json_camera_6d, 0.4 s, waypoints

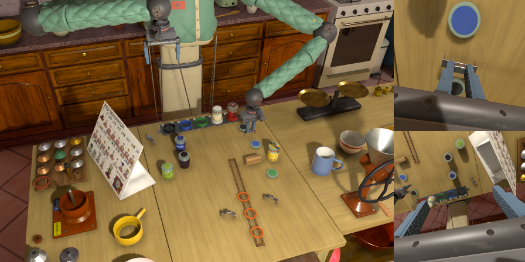R -135 -286 1446, 0 76 65, -98 14 -16, 110. L 281 -8 1925, 0 76 65, -97 17 -20, 19. Base. Camera 1297, 0 -76 -65
{"right": {"position": [-0.135, -0.286, 1.446], "rotation": [0.217, 0.634, -0.742, -0.976, 0.142, -0.164], "gripper": 0.110}, "left": {"position": [0.281, -0.008, 1.925], "rotation": [0.262, 0.626, -0.735, -0.965, 0.174, -0.196], "gripper": 0.019}, "base": [0.000, 0.000, 0.000]}

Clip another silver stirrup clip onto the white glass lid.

{"right": {"position": [-0.135, -0.287, 1.446], "rotation": [0.217, 0.635, -0.741, -0.976, 0.143, -0.164], "gripper": 0.110}, "left": {"position": [0.230, -0.085, 1.911], "rotation": [0.262, 0.626, -0.735, -0.965, 0.174, -0.196], "gripper": 0.000}, "base": [0.000, 0.000, 0.000]}
